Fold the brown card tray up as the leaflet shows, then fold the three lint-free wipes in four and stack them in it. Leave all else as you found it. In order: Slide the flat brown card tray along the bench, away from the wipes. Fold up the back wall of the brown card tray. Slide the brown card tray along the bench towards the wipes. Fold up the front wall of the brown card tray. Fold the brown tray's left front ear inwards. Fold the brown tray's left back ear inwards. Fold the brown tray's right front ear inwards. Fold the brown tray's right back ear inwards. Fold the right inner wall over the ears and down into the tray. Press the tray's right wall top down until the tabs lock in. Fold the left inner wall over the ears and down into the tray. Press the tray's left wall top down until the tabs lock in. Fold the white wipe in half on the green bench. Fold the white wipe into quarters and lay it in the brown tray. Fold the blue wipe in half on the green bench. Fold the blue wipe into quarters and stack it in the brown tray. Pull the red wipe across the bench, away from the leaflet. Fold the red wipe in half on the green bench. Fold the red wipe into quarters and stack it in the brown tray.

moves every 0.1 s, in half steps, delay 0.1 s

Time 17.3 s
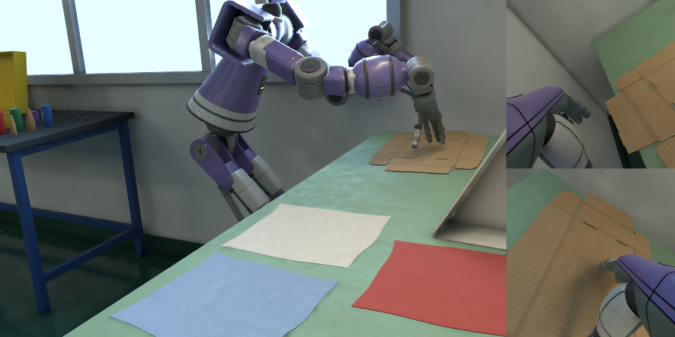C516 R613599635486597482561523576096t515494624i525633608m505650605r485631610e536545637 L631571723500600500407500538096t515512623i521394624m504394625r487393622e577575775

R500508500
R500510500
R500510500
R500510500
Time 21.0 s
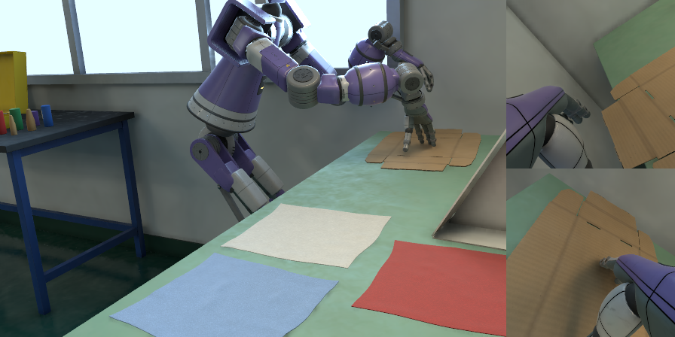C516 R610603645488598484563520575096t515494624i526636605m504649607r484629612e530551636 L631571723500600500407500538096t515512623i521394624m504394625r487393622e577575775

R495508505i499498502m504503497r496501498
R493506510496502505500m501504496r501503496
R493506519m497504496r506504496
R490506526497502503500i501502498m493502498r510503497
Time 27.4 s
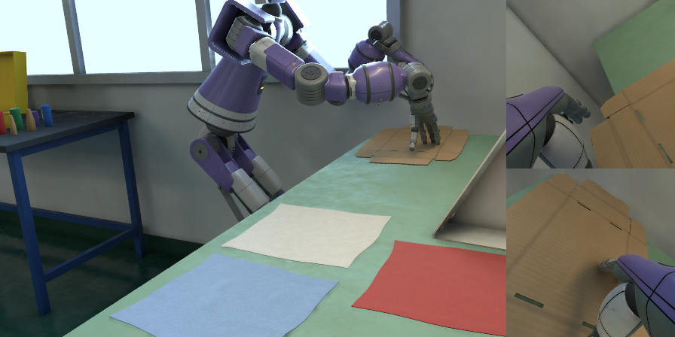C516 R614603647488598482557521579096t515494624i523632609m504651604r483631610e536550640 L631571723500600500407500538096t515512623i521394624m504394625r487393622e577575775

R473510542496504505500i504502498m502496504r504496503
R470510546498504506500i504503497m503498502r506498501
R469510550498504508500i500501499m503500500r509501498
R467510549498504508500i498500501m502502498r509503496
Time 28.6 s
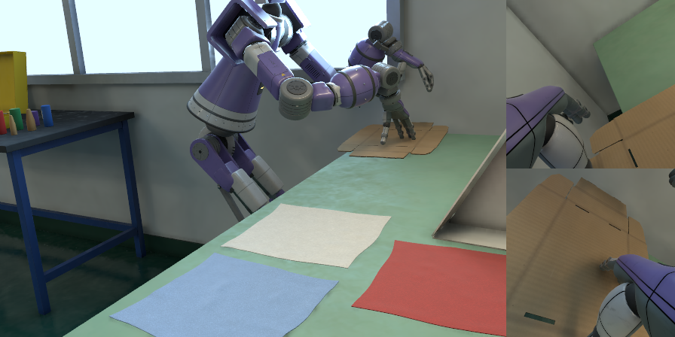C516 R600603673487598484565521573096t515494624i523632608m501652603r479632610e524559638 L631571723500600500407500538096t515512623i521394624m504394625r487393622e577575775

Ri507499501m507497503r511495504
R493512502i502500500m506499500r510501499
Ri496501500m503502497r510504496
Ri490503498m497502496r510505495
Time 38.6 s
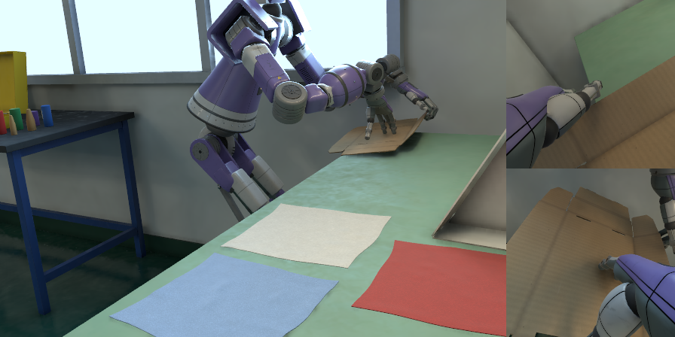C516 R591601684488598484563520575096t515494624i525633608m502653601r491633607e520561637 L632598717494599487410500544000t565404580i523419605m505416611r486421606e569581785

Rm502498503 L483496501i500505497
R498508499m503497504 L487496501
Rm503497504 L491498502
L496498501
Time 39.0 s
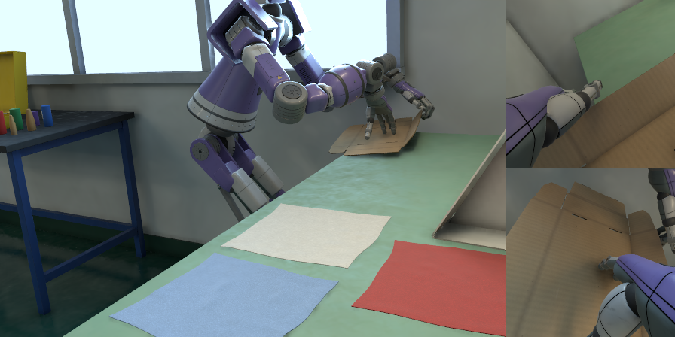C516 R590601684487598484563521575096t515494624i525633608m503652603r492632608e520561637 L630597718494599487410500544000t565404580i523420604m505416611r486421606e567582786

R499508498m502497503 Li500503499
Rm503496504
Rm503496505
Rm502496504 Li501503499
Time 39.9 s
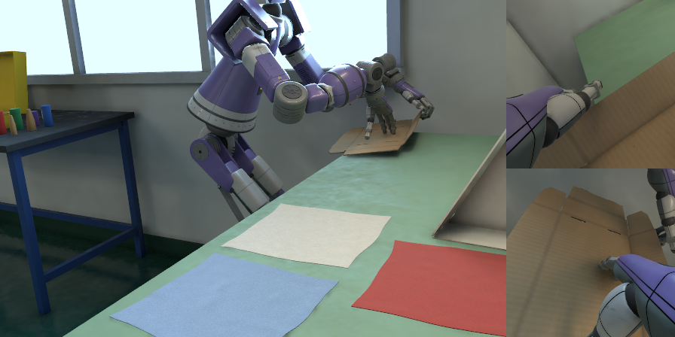C516 R591601684487598484563521575096t515494624i525633608m505650606r492631609e520561637 L630597718494599487410500544000t565404580i523420605m505416611r486421606e567582787

Rm498501498
R497514497m498502498
R499514498
R498514499m499500500
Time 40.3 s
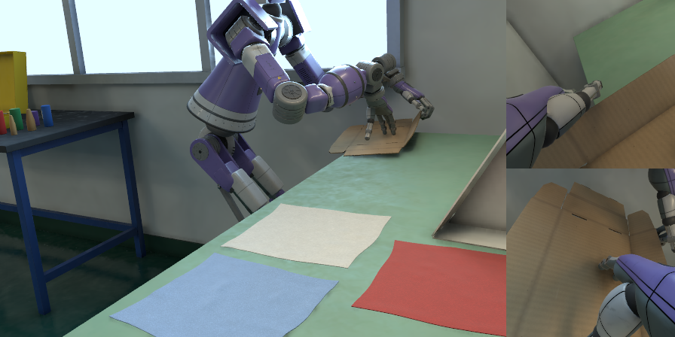C516 R591601684487598484563520575096t515494624i525633608m503652603r492631608e520562637 L630598718494599488410500545000t565404580i523420605m505416611r486421606e567582787

R498514499m501498502 Li500502498
R499514498i500500501m502497504
R499514498m503496505
R499514498m502495505
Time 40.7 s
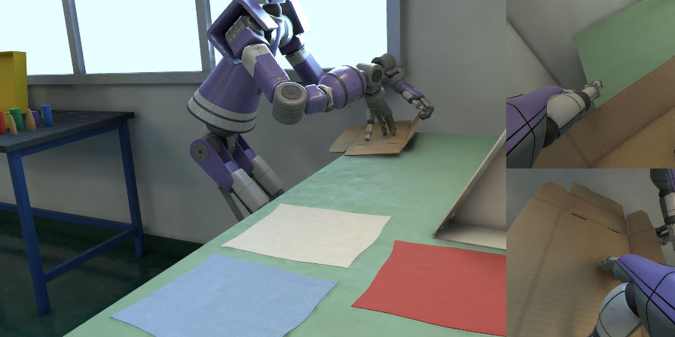C516 R591602684487598484563521575096t515493624i525633608m504652604r492632608e520562638 L630597718494599488411500545000t565404580i523419605m505416611r486421606e567582787

R497516497m502495505
Ri500502498m501496503
R497514497i500504496m500497503 Li499503498
Ri500505495m499497502
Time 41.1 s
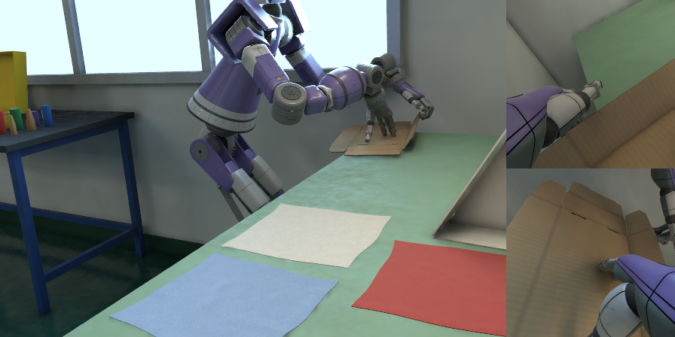C516 R591603684488598484563520575096t515494624i525634608m505651604r492632608e519562638 L629597718494599488411500545000t565404580i523419605m505416611r486421606e567582787

Ri500502497m499496503
Ri500498502m497496504 Li500503499
Ri500496504m496496504
R497510497m495496505 L502504499
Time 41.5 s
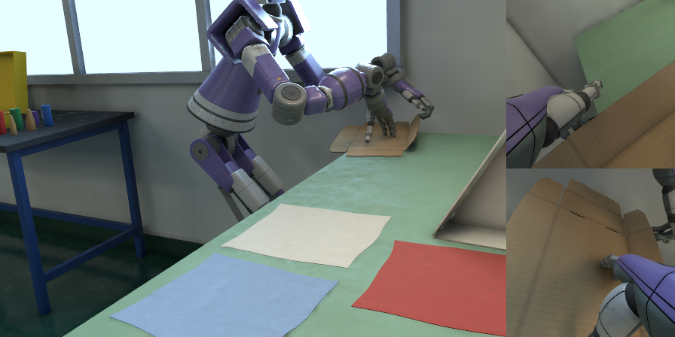C516 R591603684487598484563520575096t515494624i525636605m506651604r491632608e519562638 L630597718494599487411500545000t565404580i522419604m505416611r486421606e567582787

R497514497m494495506 L507506498501500498500i501503500
R497516495i500496504 L512510495502498499500
R497516495i500495504 L515514492502496499500i501503500
R499516496i500494505m496495504 L516516486502494499500
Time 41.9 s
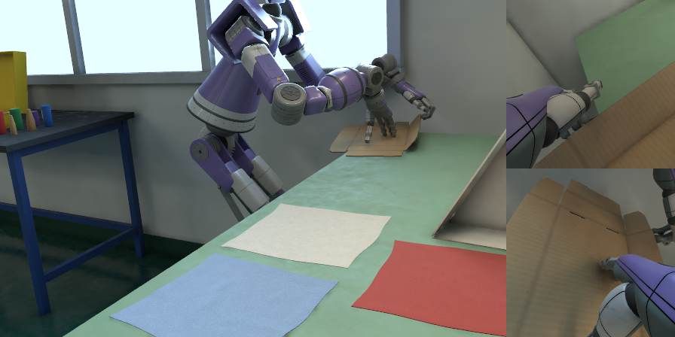C516 R590604684488598485563519575096t515494624i525634607m504651605r490631608e519562638 L631598717495599488410501544000t565404580i523420605m505416611r486421606e568582786

R497518495i500494505m496497503 L517516484504494499500
R497518495m497499500 L513514477505492497500
Ri501499501m497499500 L508514471507492496500i500499500e510492478
Ri502503497m498501498 L500512469507494498500i500497500e515490485
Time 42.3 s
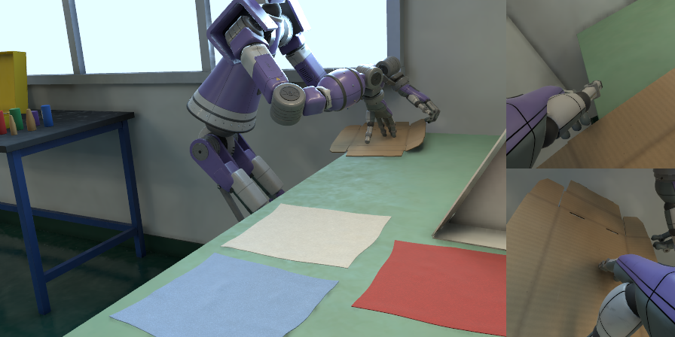C516 R591604684489598485563518575096t515494624i524633608m504651605r490631609e518563638 L634601714496599490408501540000t565404580i523423604m505416611r486421606e569581782

Ri502505496m499500499 L496508472504496499500e513492491
R497518497i501505495m501500500 L491504473e505496489
Ri500505495m502498502 L489504474e507496491
Ri499501499m502496506 L489502474e510494494
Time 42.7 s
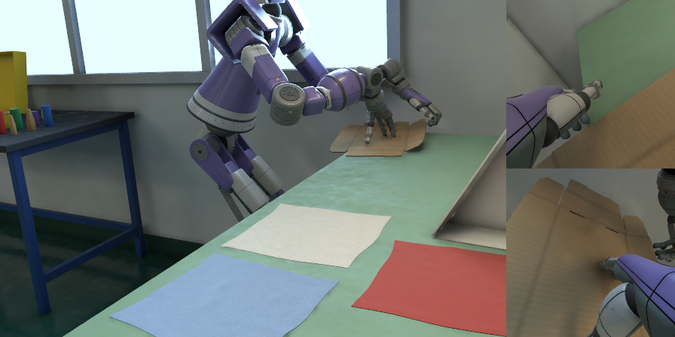C516 R591604684489598485563519575096t515494624i526637605m503652602r491632607e518563638 L633602708498600493407500537000t565404580i524420604m505416611r486421606e571580779

Ri499496504m502496506 L490502476e510494494
R499518498i499494506 L489502478e509492496
Rm502493507 L490502483e509492498
Rm501499501 L497500489e506494500
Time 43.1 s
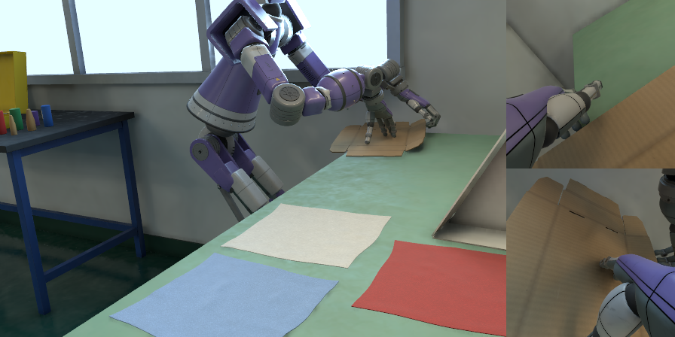C516 R591604684489598485564518575096t515494624i525636605m505652604r491632608e518563638 L630603703498600494407500537000t565404580i524420604m505416611r486421606e573578777

Ri499499501m500503496 L500502494e504498501
Ri499501499m500504494
Ri499502498m499504494
Ri499502498m499501498
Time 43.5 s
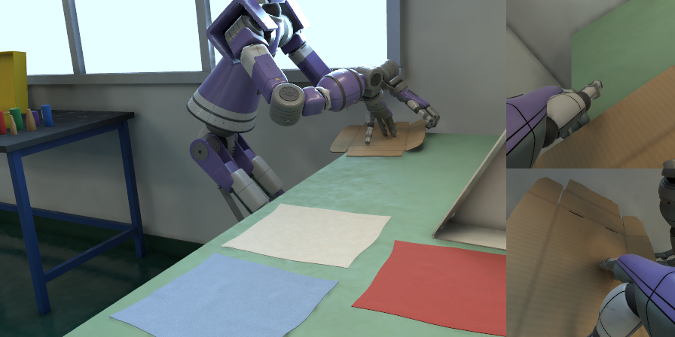C516 R591604684489598486564518575096t515494624i525636606m505654601r491632607e518563638 L629603702498600493407501537000t565404580i524420604m505416611r486421606e574578778

Ri499503497m499497504
Ri500503497m500496506 L502502501r501501499
hold
Rm500496504 L504504499
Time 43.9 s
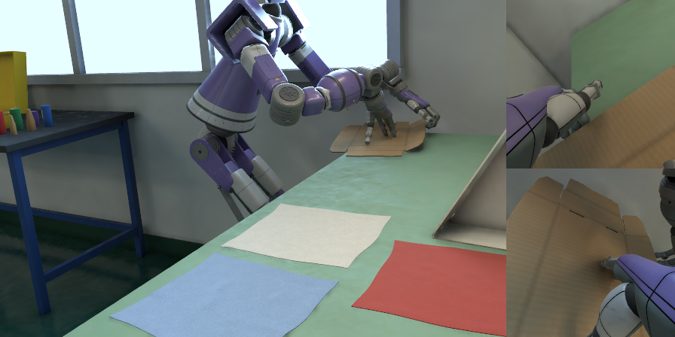C516 R591604684489598485564518575096t515494624i524639603m504654602r492633607e518563638 L629602702498600493407501537000t565404580i524420604m505416611r487421606e574578778

Ri500501499m500498501
Rm501500500 L502502499
Rm501497503
Rm501494506
Rm500495505 L506502500502498499500r499500501
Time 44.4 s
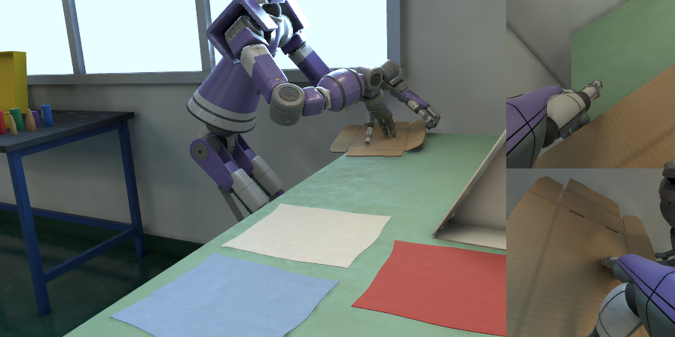C516 R591604684489598485564518575096t515494624i525640601m504653602r492633607e518563638 L630603701498600493407501537000t565404580i524420604m505416611r487422605e574577777

R496518499m500493507 L511502499504496499500
Rm500492508 L513502497507494498500
Rm500491509 L515502498507494498500e517486492
Rm500490509 L511506499509494498500e519484497
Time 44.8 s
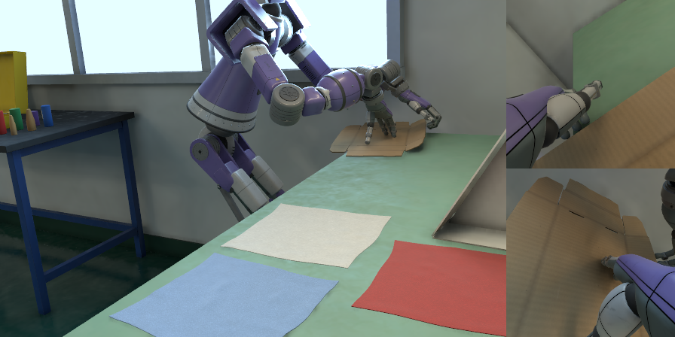C516 R591604684490598485564518575096t515494624i525640601m504652604r491632608e518563638 L631603701499600496406500535000t565404580i524420604m505416611r486422606e575577776

Rm500490510 L508510500509494498500e516488496
R497520497 L504514499509496496500
L501516498507498498500
Rm501491508 L498514499504498499500
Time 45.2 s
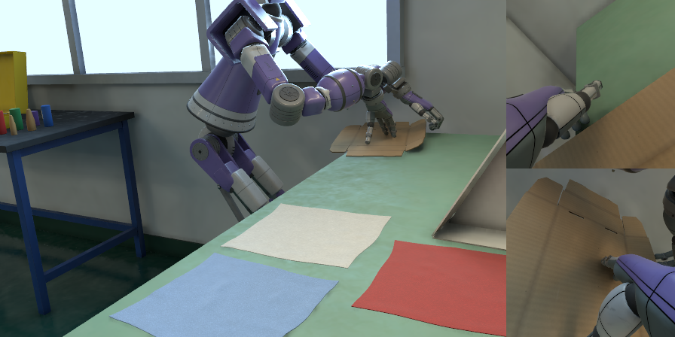C516 R591604684490598486564518575096t515494624i525640601m504651605r491631608e518563638 L633605702501600502405500531000t565404580i524420604m505416611r486422606e578575775

R495520496m501493506 L496512501504498499500
Rm501495505 L491508504
Rm501495505 L486504504
L486502506
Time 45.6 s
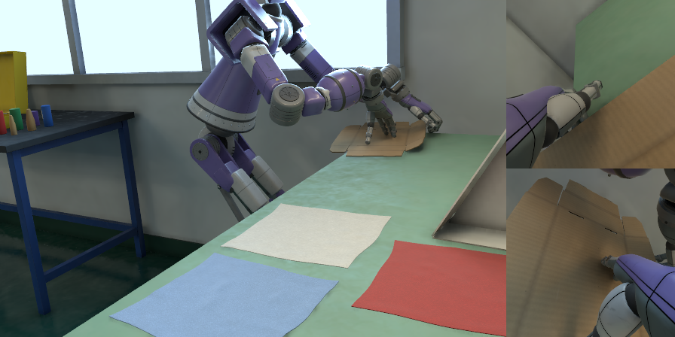C516 R591604684490598486564517575096t515494624i525640601m504651605r491631608e518563638 L631607702502600505405500530000t565404580i524420604m505416611r486422606e577575774

Rm501495504 L486500504
L488498505
L489494503
Rm500495505 L491492502
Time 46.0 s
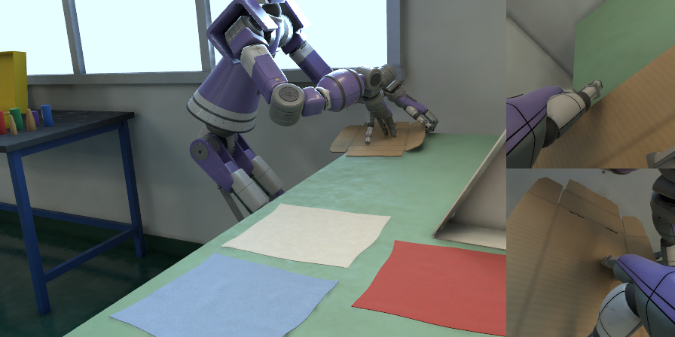C516 R591604684490598486564518575096t515494624i525640601m504651604r491632608e518563638 L628606703502600505405500530000t565404580i524420604m505416611r486422606e575576776

Rm500495506 L494488500r501501499
L494486500
Rm500495506 L493488502
L491488502i499500501
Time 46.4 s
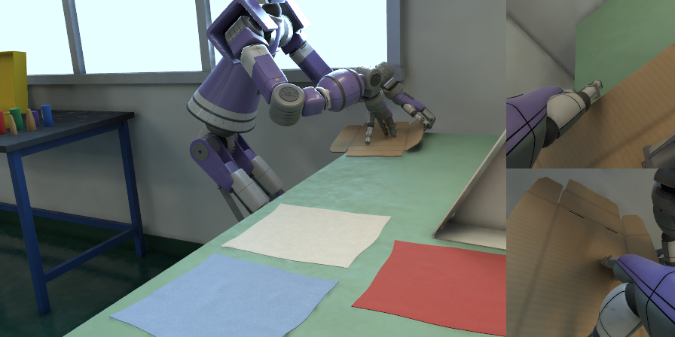C516 R591604684490598486564518575096t515494624i525640601m504651604r491632608e518563638 L626604704502600505405500530000t565404580i524419604m505416611r487421606e575577776

Rm500494506 L491488502r500502499
L489488503
L489490503r500503499
Rm500495504 L489492503i500501499
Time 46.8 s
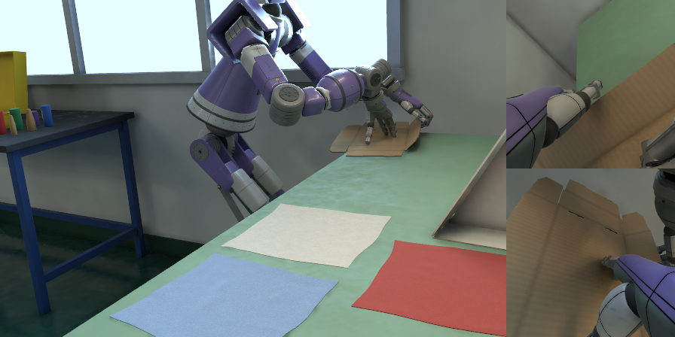C516 R591604684490598486564517575096t515494624i525640601m504651604r491632608e518563638 L624602704501600505405500530000t565404580i523419605m505416611r487420606e575577777

Rm500496503 L487492503r500504498
L486492504i501501499
Rm500495505 L487494503r500505498
L489496503
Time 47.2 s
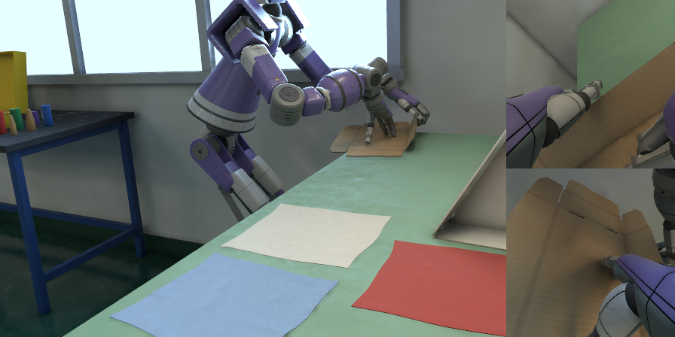C516 R591604684490598486564518575096t515494624i525640601m504651604r491632608e518563638 L622600705501600505405500530000t565404580i523419605m505416611r487420606e574577777

Rm500495506 Lr500506498
L496500501
Rm500495506 Lr501506499
hold
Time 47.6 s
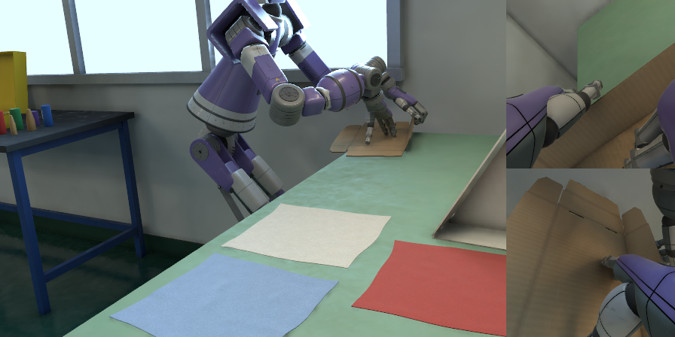C516 R591604684490598486564518575096t515494624i525640601m504651604r491632608e518563638 L620599705501600505405500530000t565404580i524419605m505416611r486420605e574578778

Rm500494506
Li499501500
Rm500496504 Lr500506499
Rm500497502
Rm499498501 Li500500501
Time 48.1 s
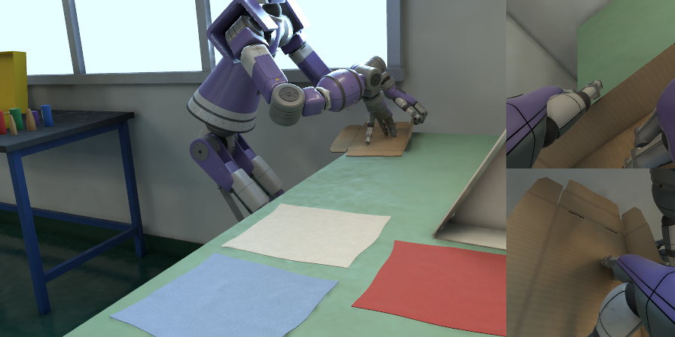C516 R591604684490598486564517575096t515494624i525640601m504651604r491632608e518563638 L620599706502600505405500530000t565404580i523420604m505416611r487421606e574578778

hold
Rm499497503 L498500501
Rm500496505 L495500503
Rm500495506 L493500504i500500499r501505498
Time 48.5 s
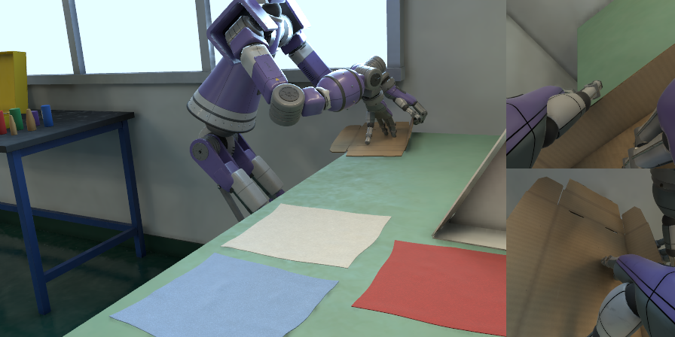C516 R591604684490598485564518575096t515494624i525640601m504652603r491632607e518563638 L620599706502600505405500530000t565404580i523420605m505416611r486422606e574578778

Rm500494507 L490498506
Rm500493508 L486500504
Rm500492508 L484500506
Rm500493507 L484502506
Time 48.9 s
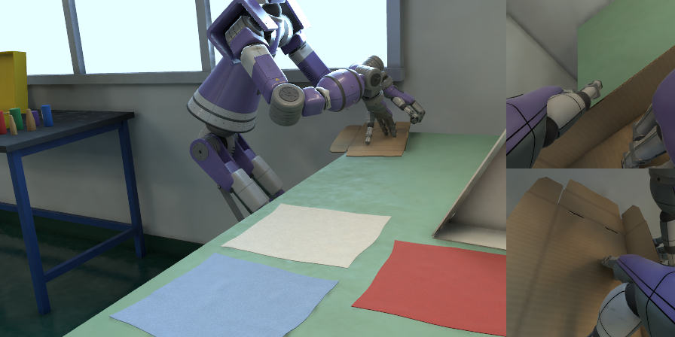C516 R591604684490598486564518575096t515494624i525640601m504652604r491632608e518563638 L618599706502600505405500531000t565404580i523420605m505416611r487422606e573578779

Rm500497502 L484502506e497502512
Rm501499500 L484504506
Rm501500499 L484506506
Rm500498502 L484506504r500505499
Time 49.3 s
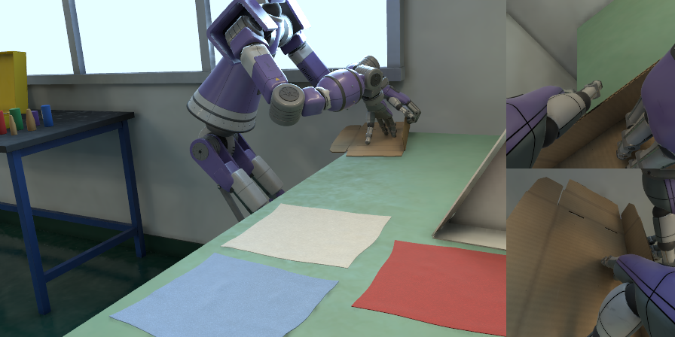C516 R591604684490598486564518575096t515494624i525640601m504652603r492632607e518563638 L615599707502600505405500531000t565404580i523420604m505416611r487422605e572579780

Rm500496504 L484508504
Rm500495506 L486510504
Rm500494507 L486512504r500505499
Rm499493507 L488510505
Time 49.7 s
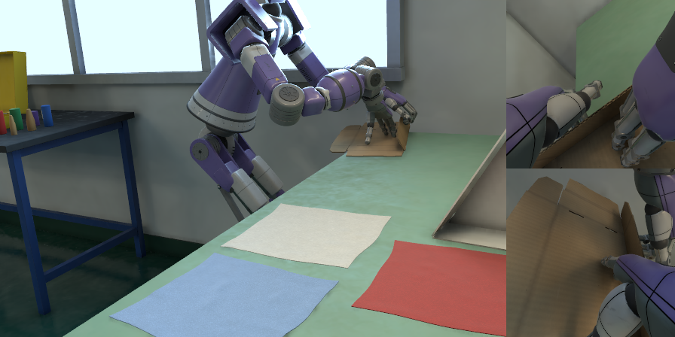C516 R591604684490598485564518575096t515494624i525640601m505652603r492632607e518563638 L612599708502600505405500531000t565404580i523420604m505416611r487421605e571580781

Rm499492508 L491510504
Rm499491509
L498508501
Rm500491509
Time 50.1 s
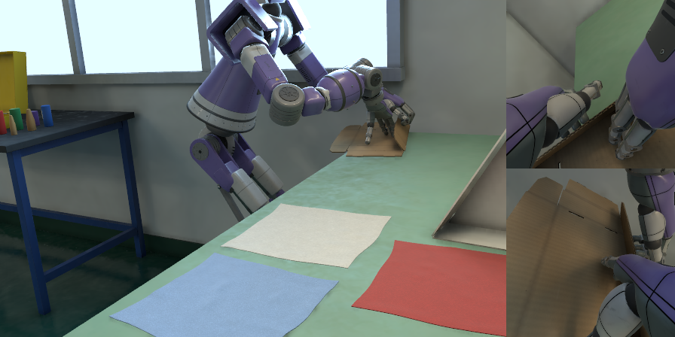C516 R591604684490598486564517575096t515494624i525640601m504651605r491632608e518563638 L611600709502600505405501531000t565404580i523420604m505416611r487421605e570580782

Rm500492507 Lr500506499
Rm500495505
Rm501496503
L498506501499498502500r500506500
Rm501496503
Rm501496504
Rm501495505 L499506502
Rm501495507 L506504502
Rm501496506 L513500499
Rm501495506 L519496497499498502500
